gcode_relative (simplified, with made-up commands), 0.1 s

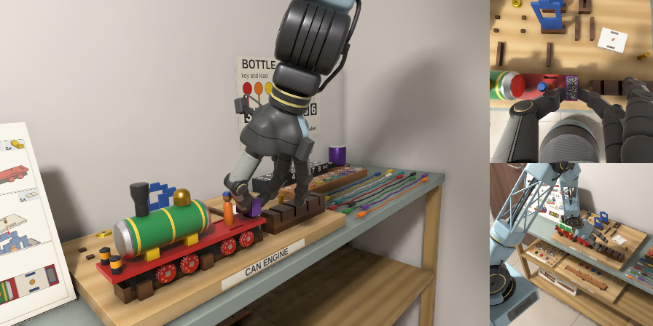R 673 69 110, 44 7 -90, 10 -99 -3, 15, tips 0 -20 175, 30 100 175, 0 18 178, -30 94 176. Camera 229 402 280, 80 -57 -19, -59 -81 -6

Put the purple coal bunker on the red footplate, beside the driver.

G91 G1 X0.2 Y-0.2 Z-2.7 A0.0 B0.0 C0.0 S0.4
